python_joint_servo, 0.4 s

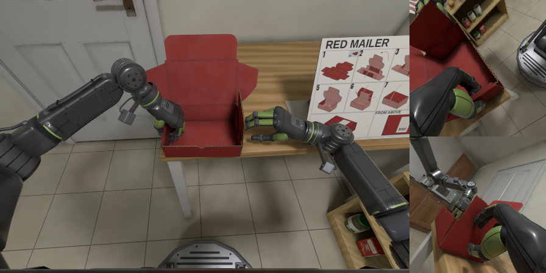R joints 14 40 -19 91 135 -61 -89, 442 -137 874, 20 81 -55, 13 53 84, 41, tips 15 19 124, 23 75 125, 7 75 125, -10 40 66, -22 39 59. L joints 58 35 -60 95 81 -83 -40, 453 111 836, 1 21 -98, 4 98 21, 4, tips 15 -34 124, 22 -53 123, 5 -53 122, -10 -43 56, -22 -42 51. Torso joints 373. Base. Head 0 54. Camera 92 -1 1332, 59 0 -81, 0 -100 0
right.servo_j([0.244, 0.695, -0.326, 1.595, 2.350, -1.064, -1.548])
right.gripper.move(0.041)
right.move_thumb(0.015, 0.019, 0.124)
right.move_index(0.023, 0.075, 0.125)
right.move_middle(0.007, 0.075, 0.125)
right.move_ring(-0.010, 0.040, 0.066)
right.move_little(-0.022, 0.039, 0.059)
left.servo_j([1.016, 0.605, -1.047, 1.663, 1.411, -1.448, -0.705])
left.gripper.move(0.004)
left.move_thumb(0.015, -0.034, 0.124)
left.move_index(0.022, -0.053, 0.123)
left.move_middle(0.005, -0.053, 0.122)
left.move_ring(-0.010, -0.043, 0.056)
left.move_little(-0.022, -0.042, 0.051)
torso.move(0.373)
base.move(0.000, 0.000, 0.000)
head.move(0.000, 0.944)

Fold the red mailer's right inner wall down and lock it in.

right.servo_j([0.264, 0.687, -0.343, 1.612, 2.325, -1.028, -1.521])
right.gripper.move(0.044)
right.move_index(0.023, 0.079, 0.126)
right.move_middle(0.007, 0.074, 0.125)
right.move_little(-0.021, 0.039, 0.059)
left.servo_j([1.001, 0.603, -1.058, 1.648, 1.401, -1.437, -0.720])
left.gripper.move(0.001)
left.move_thumb(0.020, -0.069, 0.107)
left.move_index(0.021, -0.042, 0.118)
left.move_middle(0.005, -0.045, 0.117)
